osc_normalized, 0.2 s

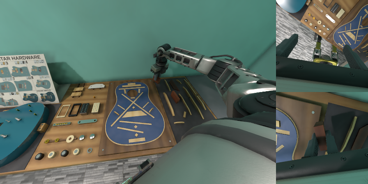R 501 -437 73, 10 -3 -99, 2 -100 3, 19. L 458 159 497, 0 0 -100, 0 -100 0, 110. Base. Head -31 46. Camera 109 -41 492, 59 -35 -72, -51 -86 0

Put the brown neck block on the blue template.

[0.045, 0.135, 0.026, -0.003, 0.021, 0.211, 1.00, 0.000, 0.000, 0.000, 0.000, 0.000, 0.000, -1.00, 0.000, 0.000, 0.000, 0.000, 0.000]
